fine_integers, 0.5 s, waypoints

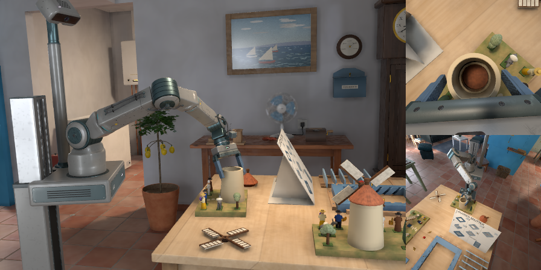R 646 60 939, 26 -33 -91, -80 -61 0, 110. Base. Camera 479 -1531 1347, 3 99 -15, 100 -4 -4
64572,5968,93929,25932,-12864,5765,10977,0,0,0

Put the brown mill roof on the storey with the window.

63883,6783,103548,25923,-12864,5767,10977,4,0,-1
